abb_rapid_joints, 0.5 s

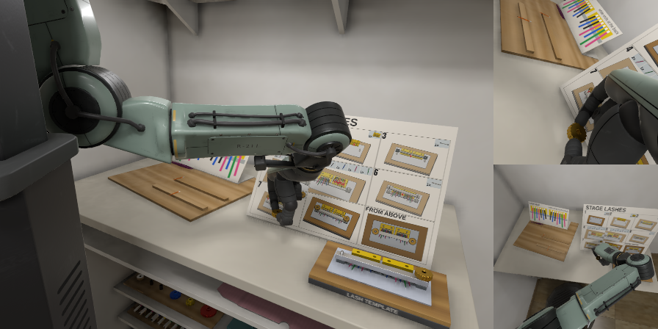R joints 86 6 85 40 -92 -91, 242 -386 63, 5 1 -100, 99 9 5, 10, tips 22 36 129, 24 75 131, 8 54 76, -13 51 67. Torso joints 826. Base. Camera -353 -258 384, 94 -8 -32, -8 -100 3
MoveAbsJ [85.9,5.9,84.8,40.0,-91.6,-90.5], vmax, fine, tool0;
g_MoveTo 9.6;
Set_thumb [22.2,35.6,128.7];
Set_index [23.6,74.6,130.7];
Set_middle [8.2,54.0,75.6];
Set_ring [-13.4,51.3,67.2];
Set_torso [825.7];
Set_base [0.0,0.0,0.0];

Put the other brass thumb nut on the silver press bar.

MoveAbsJ [95.8,20.0,65.6,38.1,-93.9,-102.0], vmax, fine, tool0;
g_MoveTo 0.0;
Set_thumb [22.4,42.1,126.0];
Set_index [24.7,67.9,127.3];
Set_middle [8.3,54.0,75.5];
Set_ring [-13.4,51.3,67.1];
